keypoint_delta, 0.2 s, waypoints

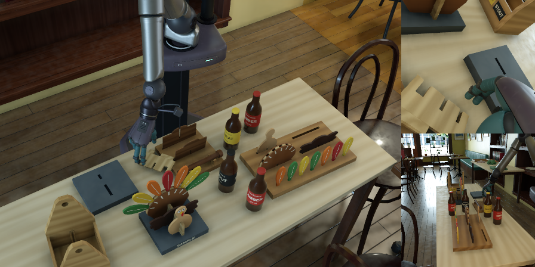R -115 1343 1167, 6 99 13, -41 14 -90, 81, tips 15 -1 125, 24 95 126, 6 95 125, -10 40 66, -21 39 60. Base. Camera 1401, 4 73 68, 100 -5 0

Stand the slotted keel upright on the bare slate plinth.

R500524501499501496502500504t500500500i500499500m500500500r500500500l500500500 B500500500
